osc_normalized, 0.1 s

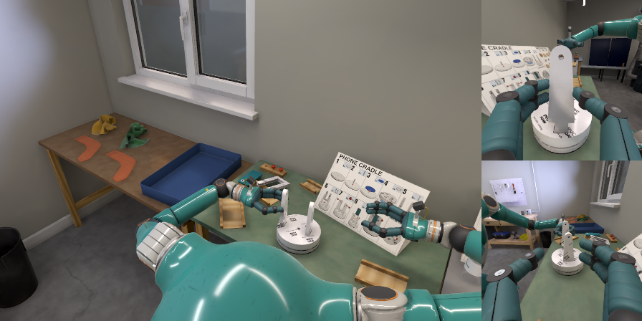R 482 -190 211, 8 99 -8, 100 -8 1, 53, tips 0 -36 145, 12 35 147, -12 34 147. L 522 89 134, -1 -100 0, -100 1 -5, 31, tips 0 24 145, 12 -24 146, -12 -25 146. Base. Camera -332 -159 855, 77 36 -52, 41 -91 -2

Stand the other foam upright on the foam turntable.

[0.000, 0.000, 0.000, 0.000, 0.000, 0.000, 0.15, 0.000, 0.000, 0.000, 0.000, 0.000, 0.000, 0.000, 0.000, 0.000, -0.005, 0.001, -0.009, 0.000, 0.000, 0.000, 0.74, 0.000, 0.000, 0.000, 0.000, 0.000, 0.000, 0.000, 0.000, 0.000, 0.000, 0.000, 0.000]
